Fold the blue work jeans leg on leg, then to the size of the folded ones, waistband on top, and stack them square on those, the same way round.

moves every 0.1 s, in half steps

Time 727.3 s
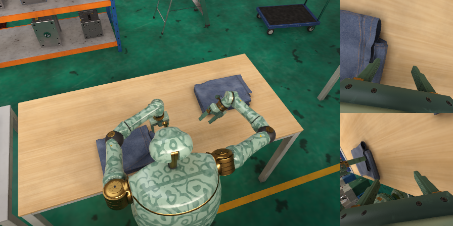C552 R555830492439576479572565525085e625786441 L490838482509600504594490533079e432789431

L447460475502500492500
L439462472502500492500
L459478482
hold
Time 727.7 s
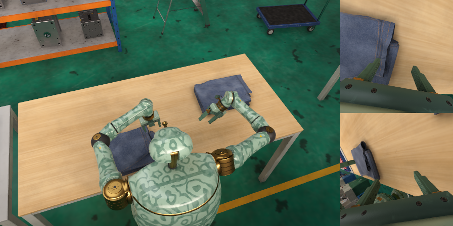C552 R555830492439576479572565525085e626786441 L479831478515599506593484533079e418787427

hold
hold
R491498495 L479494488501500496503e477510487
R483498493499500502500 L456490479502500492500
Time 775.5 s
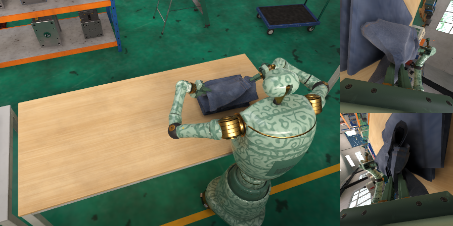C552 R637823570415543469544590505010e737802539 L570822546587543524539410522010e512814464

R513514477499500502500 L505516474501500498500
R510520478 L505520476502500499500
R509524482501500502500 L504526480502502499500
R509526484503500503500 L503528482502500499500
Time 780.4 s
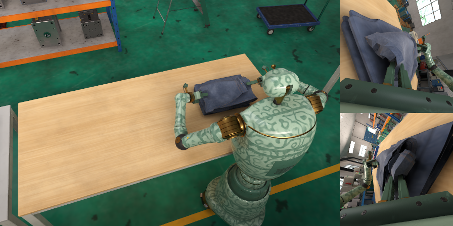C552 R635837579406532492520576561010e737814531 L567836554582532548552423462010e523830456

R493498531 L485500529
R494498529 L487500525
R495500524 L488500520
L491498510
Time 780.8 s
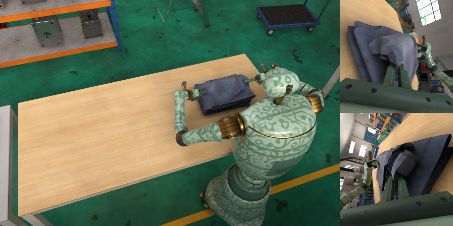C552 R633837584406532492520576561010e732815534 L564837560582532548552423462010e524829461

R503498505
hold
hold
R504496501495500496500 L496498499494498498500
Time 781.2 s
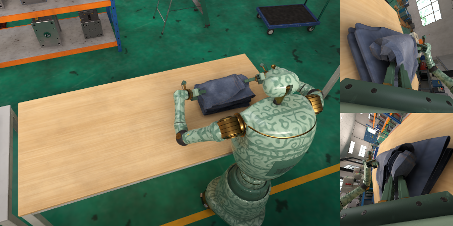C552 R633837585406532492521577561010e732815534 L564836560581532548552423463010e524829462

R504496501485500494500 L496498499487498496500
R504494501477500493500 L496496499479500494500
R504494499473502492500 L497494497471500492500
R507494498470502489500 L497494495467498491500
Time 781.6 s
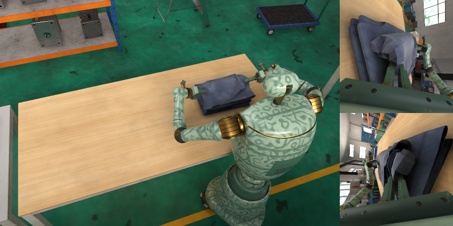C552 R633836584407535487525584548010e731813537 L564836560583535543548416476009e522826464

R507494496468500489500 L498496493467498491500
R505496495466500488500 L498496493466500488500
R505496495466500488500 L498496493466500488500
R506496493469500491500 L498498491469500491500
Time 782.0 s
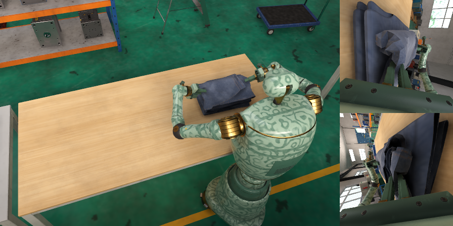C552 R633836584410538477532591526010e729810540 L565835559586538534541409498009e519822468

R507498491473500492500 L499498487473500492500
R508498488475500493500 L502500486477500492500
R509500484477500493500 L502502484479500492500
R509500482477500493500 L503500482477500492500
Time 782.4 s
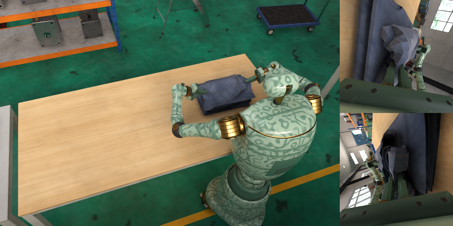C552 R634836581412538470537592509010e728809541 L566836557588538527535407514009e518820469

R509500482478500496500 L504502480479500492500
R509500484480500496500 L503504482481500493500
R508502486484500498500 L503504482485500494500
R508504488496500501500 L502504484496500499500
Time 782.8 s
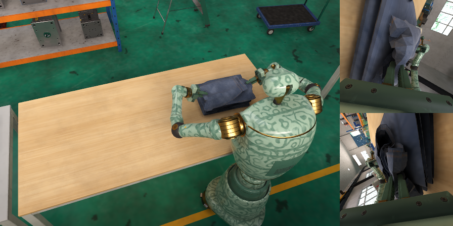C552 R635837578413536465540592497010e729809541 L567836553591536523530408526009e517819468

R506508487507500504500 L504508487508500502500
R506510487511500505500 L503512488513500504500
R505512489513500506500 L503514488513500504500
R503514490513500506500 L503516488512500501500
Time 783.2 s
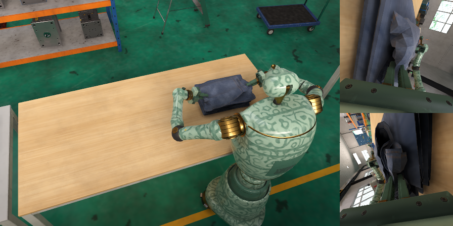C552 R636839576412535468536593504010e731811538 L568839551590535526531407518010e518822464

R503514490511500505500 L503518490512500503500e511520484
R503512490509500505500 L503518490510502503500
R502512492507500504500 L502516492507502504500
hold
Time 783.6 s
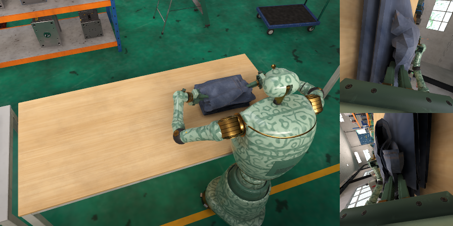C552 R636842575410534472532594510010e732812536 L568841551590533530531406510010e520825462

hold
hold
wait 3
R499500496 L500504494
R499496496 L502500494499502502512
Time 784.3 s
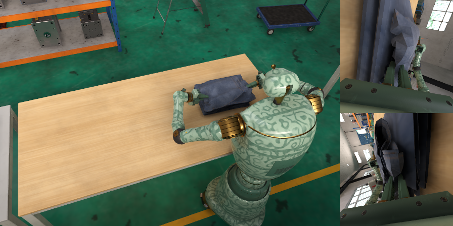C552 R636842574410534472532594510010e733813536 L568840551590533530531406510010e519825461

L503492497499502502500
L505486497497502503528
L506486500
L505498504499502504503
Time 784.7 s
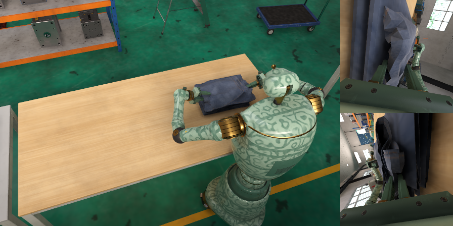C552 R636841574410534472532594511010e733812536 L570837551590533529532406511045e519824462

L504498509
L502500513
L498500520
L495500526500500500503
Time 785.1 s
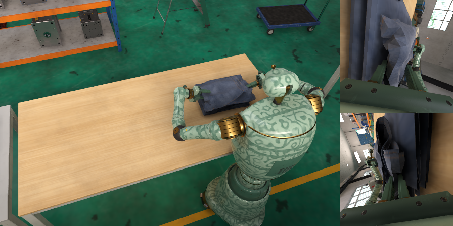C552 R636841574410534472532594511010e733812536 L570837554590534529533406510045e520823466

R501500498500498500500 L492500527
L492500529
L492502527
L492502527
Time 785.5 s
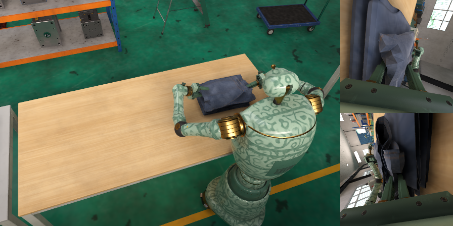C552 R636841574410534471532594511010e733812536 L568837561590534528532406510048e522822472

L493500525
L493500525
L490500526
L490502528
